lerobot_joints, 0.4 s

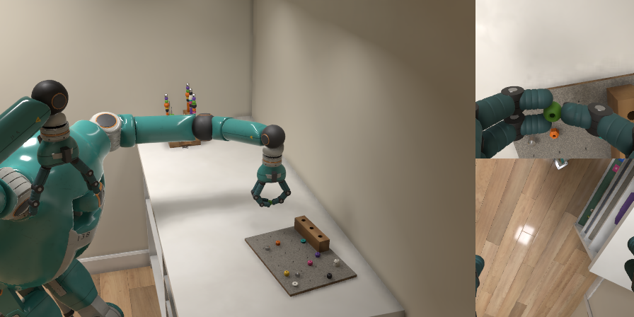R joints 170 100 -91 121 140 -115 4, 278 -284 1166, -1 0 -100, 47 88 0, 126, tips 0 -75 146, 12 74 147, -12 74 147. L joints 97 58 -53 70 -98 101 59, 621 274 895, -1 0 -100, 89 46 -1, 6, tips 0 13 129, 12 -10 130, -12 -10 130. Torso joints 394. Base. Camera 961 -1198 1772, -26 86 -43, 96 29 0
{"right_j1.pos": 170.0, "right_j2.pos": 99.8, "right_j3.pos": -91.5, "right_j4.pos": 121.3, "right_j5.pos": 139.8, "right_j6.pos": -115.4, "right_j7.pos": 3.8, "right_grip.pos": 100, "right_thumb_x.pos": 0.0, "right_thumb_y.pos": -74.9, "right_thumb_z.pos": 145.6, "right_index_x.pos": 11.5, "right_index_y.pos": 73.6, "right_index_z.pos": 146.7, "right_middle_x.pos": -11.5, "right_middle_y.pos": 73.6, "right_middle_z.pos": 146.7, "left_j1.pos": 97.2, "left_j2.pos": 57.8, "left_j3.pos": -52.8, "left_j4.pos": 69.6, "left_j5.pos": -97.7, "left_j6.pos": 101.2, "left_j7.pos": 59.1, "left_grip.pos": 4, "left_thumb_x.pos": 0.0, "left_thumb_y.pos": 12.9, "left_thumb_z.pos": 128.6, "left_index_x.pos": 11.5, "left_index_y.pos": -9.8, "left_index_z.pos": 130.3, "left_middle_x.pos": -11.5, "left_middle_y.pos": -9.7, "left_middle_z.pos": 130.2, "t1.pos": 393.8, "forward.pos": 0.0, "left.pos": 0.0, "turn_left.pos": 0.0}

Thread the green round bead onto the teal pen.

{"right_j1.pos": 170.0, "right_j2.pos": 99.8, "right_j3.pos": -91.5, "right_j4.pos": 121.3, "right_j5.pos": 139.8, "right_j6.pos": -115.4, "right_j7.pos": 3.8, "right_grip.pos": 100, "right_thumb_x.pos": 0.0, "right_thumb_y.pos": -74.9, "right_thumb_z.pos": 145.6, "right_index_x.pos": 11.5, "right_index_y.pos": 73.6, "right_index_z.pos": 146.8, "right_middle_x.pos": -11.5, "right_middle_y.pos": 73.6, "right_middle_z.pos": 146.8, "left_j1.pos": 86.9, "left_j2.pos": 75.3, "left_j3.pos": -47.1, "left_j4.pos": 88.3, "left_j5.pos": -90.8, "left_j6.pos": 100.5, "left_j7.pos": 67.8, "left_grip.pos": 0, "left_thumb_x.pos": 0.0, "left_thumb_y.pos": 10.5, "left_thumb_z.pos": 127.5, "left_index_x.pos": 11.5, "left_index_y.pos": -8.2, "left_index_z.pos": 129.0, "left_middle_x.pos": -11.5, "left_middle_y.pos": -7.6, "left_middle_z.pos": 129.4, "t1.pos": 393.8, "forward.pos": 0.1, "left.pos": -0.1, "turn_left.pos": 0.0}
